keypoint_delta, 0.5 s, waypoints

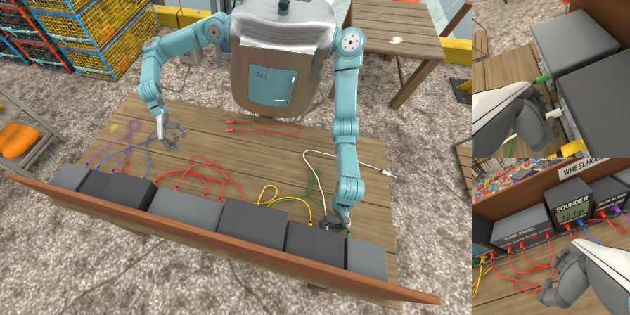R -231 689 490, 80 56 -21, -56 56 -61, 15, tips 17 26 106, 17 68 107, 7 44 74. L 303 816 172, -57 79 -24, -82 -55 15, 1, tips 14 -36 105, 18 -57 108, 6 -46 62. Base. Camera 1672, -2 86 51, 100 3 0

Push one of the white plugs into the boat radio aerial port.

R499501499501499500501499500t500500500i500501500m500500500 L494498484502502499495497500t506479486i505522484m500500500
